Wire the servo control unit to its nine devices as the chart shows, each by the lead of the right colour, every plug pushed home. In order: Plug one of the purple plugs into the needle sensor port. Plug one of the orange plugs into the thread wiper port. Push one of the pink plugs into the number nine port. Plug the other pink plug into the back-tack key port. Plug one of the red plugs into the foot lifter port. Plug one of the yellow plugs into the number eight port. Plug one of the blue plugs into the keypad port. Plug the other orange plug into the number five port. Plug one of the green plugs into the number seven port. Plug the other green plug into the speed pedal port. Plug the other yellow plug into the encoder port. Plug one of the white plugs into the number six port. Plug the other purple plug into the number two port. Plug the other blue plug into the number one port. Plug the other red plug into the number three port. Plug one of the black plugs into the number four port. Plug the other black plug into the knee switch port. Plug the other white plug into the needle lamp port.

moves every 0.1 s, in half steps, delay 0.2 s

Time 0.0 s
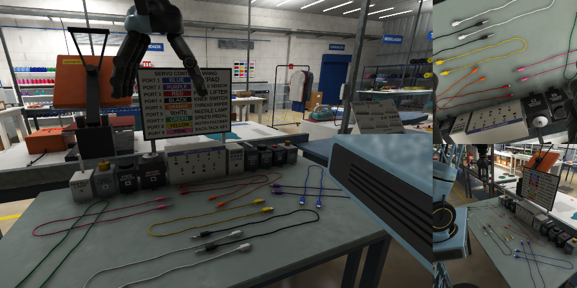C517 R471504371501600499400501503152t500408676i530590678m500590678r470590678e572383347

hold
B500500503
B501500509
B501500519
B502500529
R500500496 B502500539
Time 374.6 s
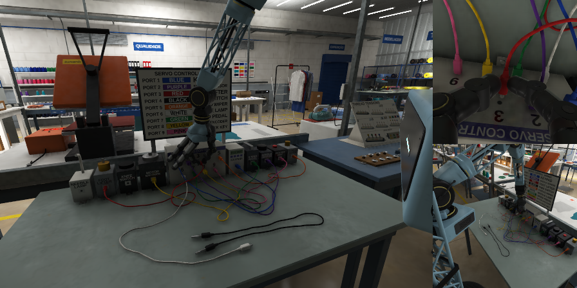C517 R485583457493599515411501455006t500484675i530623658m500512677r470626656e542420404

R498500514
R496500513
R496500513
R497500510
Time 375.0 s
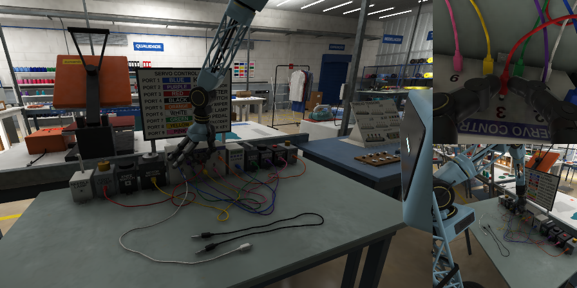C517 R484583459493599515410500456006t500484675i530623658m500512677r470626656e543421405

hold
R499500504
hold
hold
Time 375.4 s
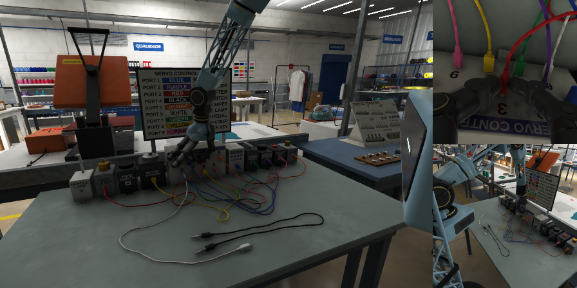C517 R484583460493599515410500456006t500484675i530623658m500513677r470626656e544422406

R497500506
R496500513502496500500
R496500517502492502500
R494500517502490502500
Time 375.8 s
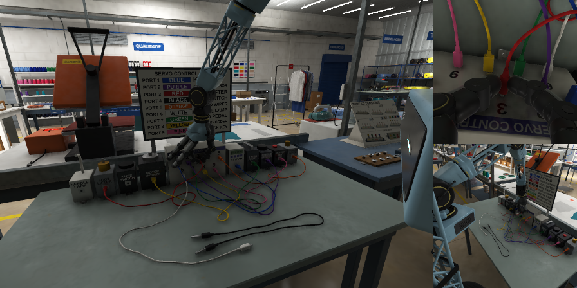C517 R484583461493599515411500455006t500484675i530623658m500513677r470626656e544422407

R494500517502492502500
R494502515
R495500511
hold
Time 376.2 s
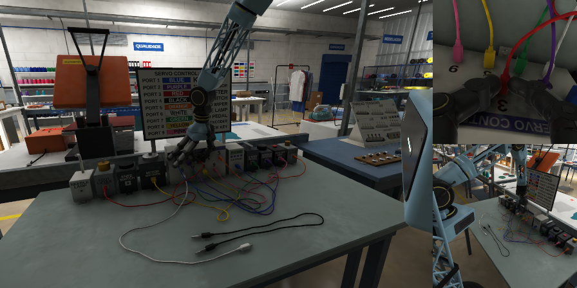C517 R483583462492599515413500451006t500484675i530623658m500513677r470626656e545423408

hold
R498494502t500514494i500503498m500479491
R503488492t500501500i500501500m500499500
R509474477502496500500t500499500m500501500
R515464458500492500500i500499501
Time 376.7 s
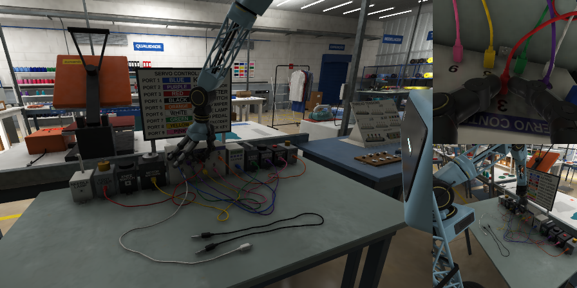C517 R483583462491599515413500451006t500484675i530624658m500513677r470626656e545423408

R522462437500482500500t500496500m500504500
R530472418500468500500t500493501i500501499m500507501r500499501
R529486396500452498500t500492501i500502498m500508501
R526498380500442498500
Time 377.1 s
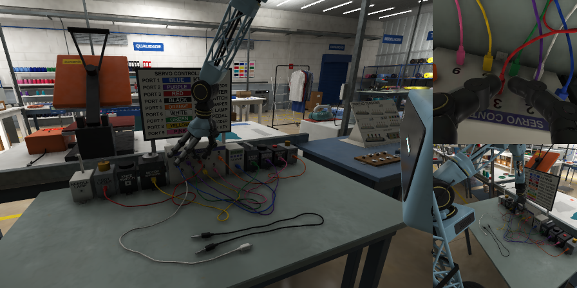C517 R486576454490598515416500445007t500483675i530623659m500514677r470626656e547414403

R517510375498436498500m500504500
R511518378498434498500
R510522382498432498500i500503497
R507522380500432498500
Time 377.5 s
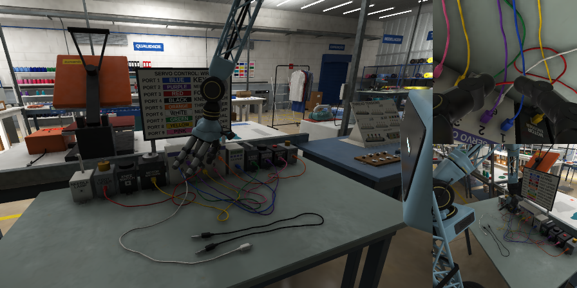C517 R491575430486598511444501417022t500476676i530622659m500521678r470625657e549404398

R507522378500432498500
R505524378500436498500
R506524403498450498500i500504496
R505522427498466498500
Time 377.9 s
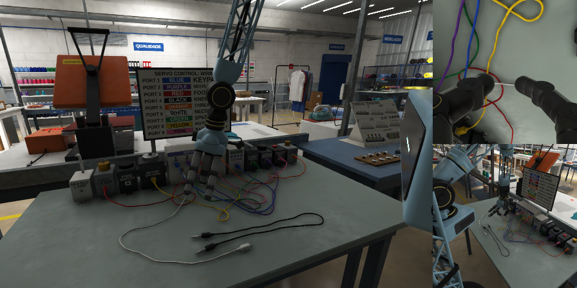C517 R493580402483599502496502400024t500475676i530622659m500522678r470625657e540402390

R505520443498476498500
R503522445500478498500
R504532447500480498500e414516438
R502538451500484500500e415526444
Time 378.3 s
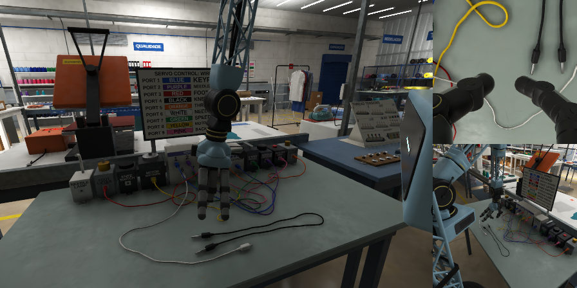C517 R494584388484599498519501402024t500475676i530622659m500522678r470625657e531402384

R504538465500490500500e430532456
R503534477e443530465
R501522488e465522478
R500510496e483510490
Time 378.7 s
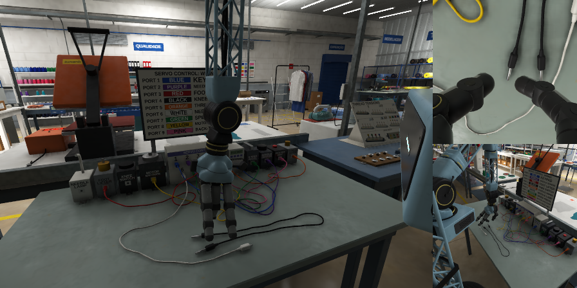C517 R495592378484599496531501405024t500475676i530622659m500522678r470625657e512409371

Re496502497
Re500500500
hold
hold
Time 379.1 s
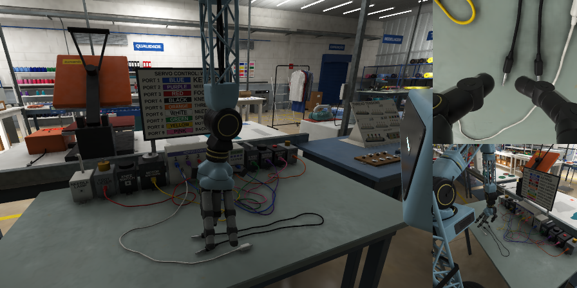C517 R495594377485599496530501405024t500475676i530622659m500522678r470625657e510410370

R502508498
R503520494500502500500
R503532492
R503538492500504498500
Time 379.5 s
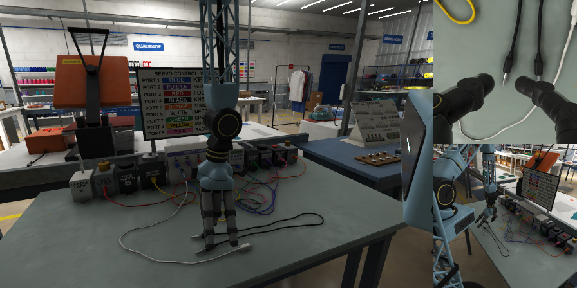C517 R495594377485599496530501405024t500475676i530622659m500522678r470625657e509410370

R501538496e471538497
R502536498e476536499
R500528500
R500518498
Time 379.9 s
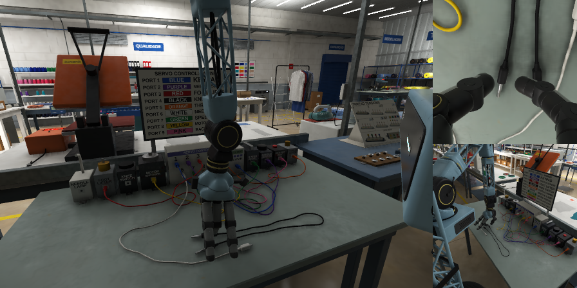C517 R496602376485599496528500404024t500475676i530622659m500522678r470625657e503418368

R500508500
hold
hold
R502502498t500503500i500502498m500497500
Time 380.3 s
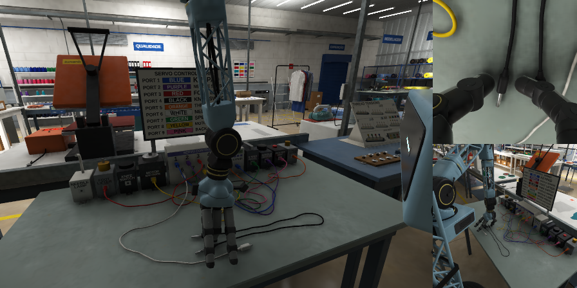C517 R496606376485599496528500404023t500476676i530622659m500522678r470625657e500422368

Rt500505500m500495500
hold
Rt500505500m500495500
Rt500505500m500495500
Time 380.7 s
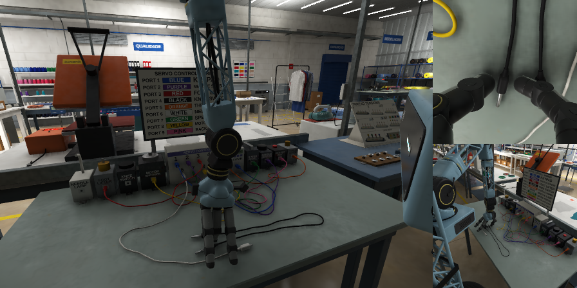C517 R496606376485599496528501404020t500477676i530621660m500520678r470625657e500422367

Rt500505500m500495500
Rt500505500m500495500
R502502498t500505498m500493497r500499501
Rt500515493i500500499m500477489r500496503
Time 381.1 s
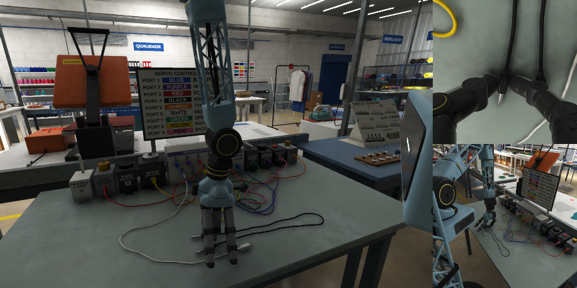C517 R496606376485599496528501404011t500481676i530621660m500515678r470625657e500422367

Rt500524488i500496503m500464479r500492506
Rt500527486i500494505m500462476r500492506
Ri500494504m500461476r500492506
R500500500i500496503m500462477r500492506
